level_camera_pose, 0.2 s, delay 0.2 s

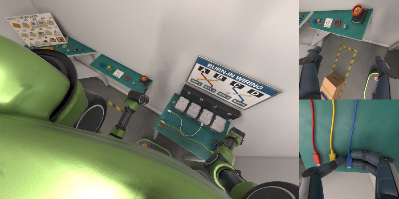R 503 998 51, -5 100 -3, 44 5 90, 10, tips 0 -14 129, 12 12 130, -12 13 130. L -82 817 414, -28 77 57, 85 48 -22, 126, tips 0 75 145, 12 -74 147, -12 -74 147. Base. Camera 998, 0 90 43, 100 0 0
R626749263495600497544505590010t500500500i500500500m500500500 L480704353472577557585548478126t500500500i500500500m500500500 B500500500

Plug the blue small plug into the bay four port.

R626750263495600497544505590000t500510495i500491497m500492497 L480704354
